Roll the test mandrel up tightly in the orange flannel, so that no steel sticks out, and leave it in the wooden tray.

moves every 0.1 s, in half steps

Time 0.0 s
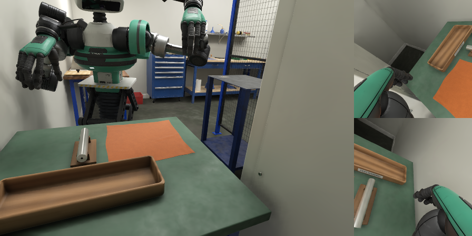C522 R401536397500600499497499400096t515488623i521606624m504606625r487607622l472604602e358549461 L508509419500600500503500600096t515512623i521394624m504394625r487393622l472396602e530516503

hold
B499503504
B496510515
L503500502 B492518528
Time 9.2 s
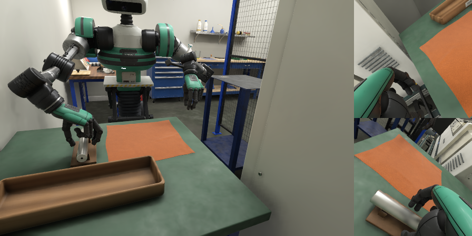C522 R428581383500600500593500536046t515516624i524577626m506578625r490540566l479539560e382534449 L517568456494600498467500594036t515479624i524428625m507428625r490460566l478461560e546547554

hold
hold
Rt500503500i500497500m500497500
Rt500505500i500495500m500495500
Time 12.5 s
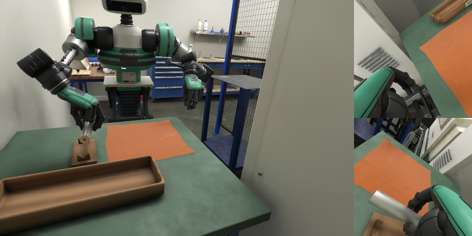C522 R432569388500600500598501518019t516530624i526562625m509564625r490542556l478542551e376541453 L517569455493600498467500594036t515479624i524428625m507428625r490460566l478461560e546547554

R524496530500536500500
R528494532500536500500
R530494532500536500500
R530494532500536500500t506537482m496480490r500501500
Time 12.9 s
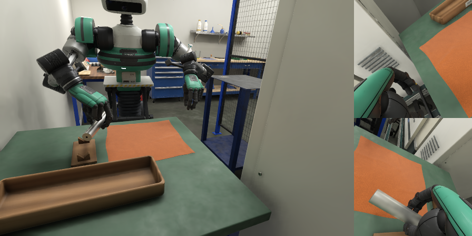C522 R437569393499600500600501494019t516530624i526562625m509564625r490542556l478542551e373550459 L517569455493600498467500594036t515479624i524428625m507428625r490460566l478461560e546547554

R530496532500536500500
R530494532500538500500
R530494534500538500500
R528494534500536500500
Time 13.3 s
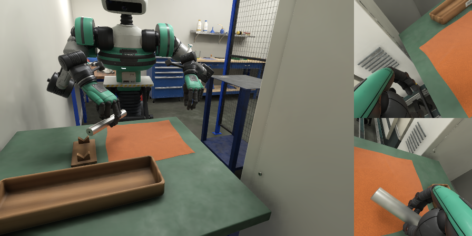C522 R444569400499600500594501466019t517530624i525563626m506563625r490543556l478542551e372556465 L517569455494600498467500594036t515479624i524428625m507428625r490460566l478461560e546547554

R528496532500536500500
R528496532500536500500
R530494532500536500500
R530494532500536500500
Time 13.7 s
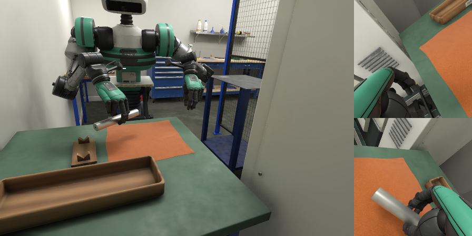C522 R450570407500600500581500442019t517530624i525563626m506563625r490543556l478542551e375560469 L517569455494600498467500594036t515479624i524428625m507428625r490460566l478461560e546547554

R528494532500536500500
R528494532500536502500
R528494532500536502500
R526494530500536500500e520502503
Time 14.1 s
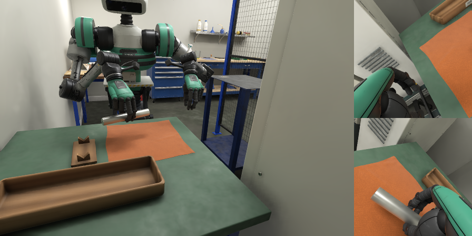C522 R457570414500600500560500420019t517530624i525563626m506563625r490543556l478542551e380563472 L517569455494600498467500594036t515479624i524428625m507428625r490460566l478461560e546547554

R523496525500536500500e511492491
R517494521500536502500e510488487
R517498521500534502500e510488485
R526514530500522500500e504488484
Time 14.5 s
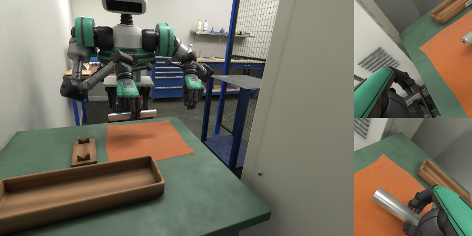C522 R461570419500600500539500408019t517530624i525563626m506563625r490543556l478542551e383561470 L517568455494600498467500594036t515479624i524428625m507428625r490460566l478461560e546547554

R535530539e496488485
R533542539e495492489
R526542530e500502502
R514524518e503506506
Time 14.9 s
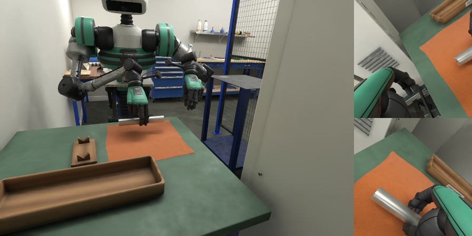C522 R469580427500600500533500406019t517530624i525563626m506563625r490543556l478542551e383560469 L517569455493600498467500594036t515479624i524428625m507428625r490460566l478461560e546547554

Re502502502
R500494502
hold
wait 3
R498494500
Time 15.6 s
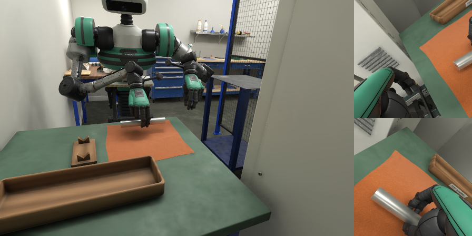C522 R470581427500600500533500406019t517529624i525563626m506563625r490543556l478542551e383561469 L517569455494600498467500594036t515479624i524428625m507428625r490460566l478461560e546547554

hold
hold
hold
R498508502501500494500
R498520502504500488500
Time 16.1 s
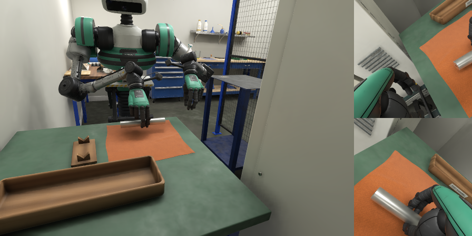C522 R469582427502600501533500406019t517530624i525563626m506563625r490543556l478542551e382561470 L517569455493600498467500594036t515479624i524428625m507428625r490460566l478461560e546547554

R496520501503500490500
R498510500t504537482m499481490
R500504500
hold
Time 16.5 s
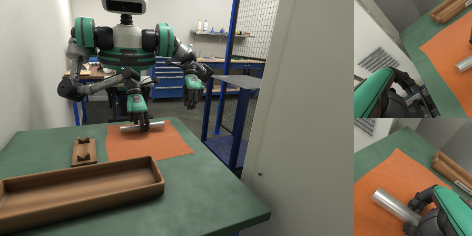C522 R469586427506600502533500406019t517529624i525563626m506563625r490543556l478542551e379563472 L517569455494600498467500594036t515479624i524428625m507428625r490460566l478461560e546547554

R500494502
hold
R500498502t502529489i496483494m500486494
Rt501510497i498494498m500495498
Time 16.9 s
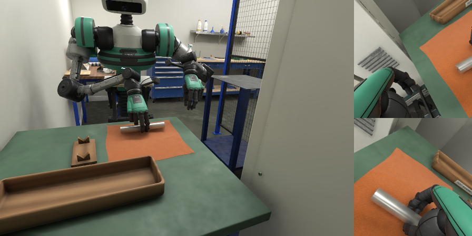C522 R469587427506600502533500406019t516529624i525563626m506563625r490543556l478542551e379563472 L517569455494600498467500594036t515479624i524428625m507428625r490460566l478461560e546547554

Rt500499500i501500500m499500500
Rt500499500i501501500m499501500
Rt501500500i501502500m500502500
Rt501500499i500502499m500502499
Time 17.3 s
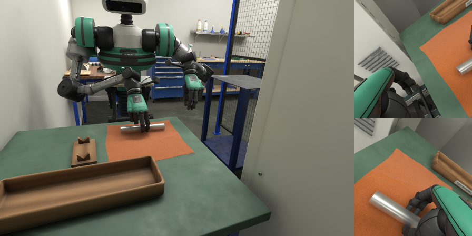C522 R469586427506600502533500406026t516525625i526566626m505566626r490543556l478542551e379563472 L517568456494600498467500594036t515479624i524428625m507428625r490460566l478461560e546547554

Rt500497499i499505499m500505499r500499501l500499501
Rt499495499i499508499m501508499r500498504l500500503
Rt499495500i499506500m501506500r500499503l500499504
Rt499498500i499502500m501502500r500499507l501497504
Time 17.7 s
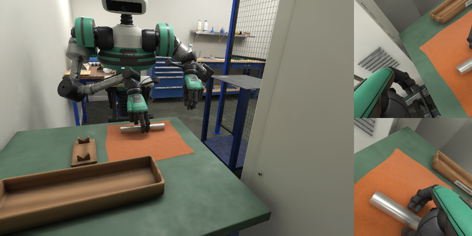C522 R469586427506600502533500406038t516520624i525573625m506573625r490541560l478541554e379563472 L517569456494600498467500594036t515479624i524428625m507428625r490460566l478461560e546547554

R498496500t499500501m500500501l501498505 L496500499
R498476500 L480506497
R498454500r500500502 L462514495498500502500
R488446502t500501500r500500502l500500502 L454518494
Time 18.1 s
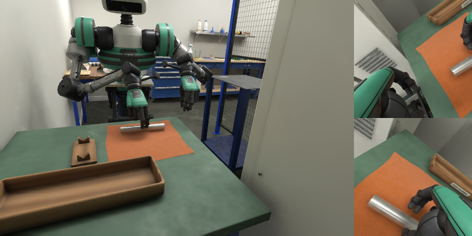C522 R469580427506600502533500406037t515521625i524573625m506573626r490540565l478539559e380562471 L511571455493600497467500594036t515479624i524428625m507428625r490460566l478461560e544549552

R469452504 L452520494500500502500
R440472508500500498500e447498501 L452518496500500502500
R416494513503500496500 L452518496
R403504513503500496500 L452518496500500502500
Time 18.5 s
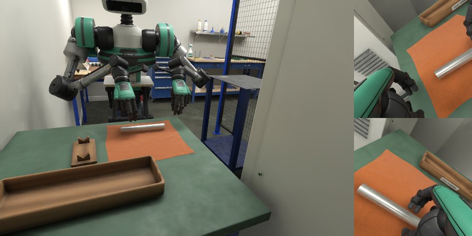C522 R457575429508600502533500406037t515521625i524573625m506573626r490541566l478539560e370562472 L502575454492600497467500594036t515479624i524428625m507428625r490460566l478461560e540554548

R405508513 L454518494
R414516513502500498500 L454518494498500502500
R428524510502500498500 L456518494498500502500
R459518507 L474512498500500502500
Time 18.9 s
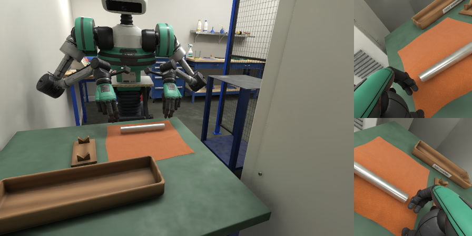C522 R439578432510599503533500406037t515521625i524573625m506573626r490541566l478539560e351561480 L492579452491599496467500594036t515479624i524428625m507428625r490460566l478461560e534560544

R488506502 L492504501
R500500500 L500500500
hold
hold
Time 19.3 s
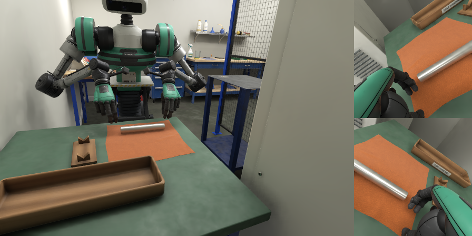C522 R437579432509599503533500406037t515521625i524573625m506573626r490541566l478539560e349561481 L491579452490599497467500594036t515479624i524428625m507428625r490460566l478461560e534560544

hold
R500500500
R500502500
hold
